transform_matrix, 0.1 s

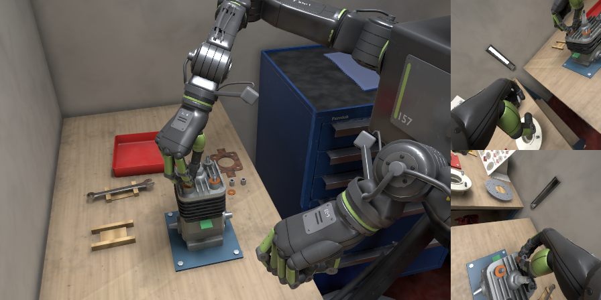R 502 -163 206, -3 -2 -100, 86 50 -3, 4, tips 15 35 124, 24 52 125, 6 57 125, -10 43 56, -22 42 51. L 435 135 233, 0 0 -100, -92 39 0, 18, tips 17 -23 106, 17 -70 108, 6 -44 74, -10 -40 66, -21 -39 60. Base. Camera 666 440 706, -31 -76 -57, -93 38 0
right matrix: -0.505 0.863 -0.029 0.502 0.863 0.505 -0.017 -0.163 -0.001 -0.033 -0.999 0.206; gripper: 0.004; thumb: 0.015 0.035 0.124; index: 0.024 0.052 0.125; middle: 0.006 0.057 0.125; ring: -0.010 0.043 0.056; little: -0.022 0.042 0.051
left matrix: -0.388 -0.922 0.005 0.435 -0.922 0.388 0.005 0.135 -0.006 -0.003 -1.000 0.233; gripper: 0.018; thumb: 0.017 -0.023 0.106; index: 0.017 -0.070 0.108; middle: 0.006 -0.044 0.074; ring: -0.010 -0.040 0.066; little: -0.021 -0.039 0.060
base: 0.000 0.000 0.000

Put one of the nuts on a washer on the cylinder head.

right matrix: -0.171 0.985 -0.015 0.501 0.985 0.171 -0.008 -0.163 -0.005 -0.016 -1.000 0.205; gripper: 0.000; thumb: 0.018 0.049 0.119; index: 0.022 0.045 0.123; middle: 0.006 0.050 0.122; ring: -0.011 0.042 0.056
left matrix: -0.388 -0.922 0.005 0.435 -0.922 0.388 0.005 0.135 -0.007 -0.003 -1.000 0.233; middle: 0.007 -0.044 0.074
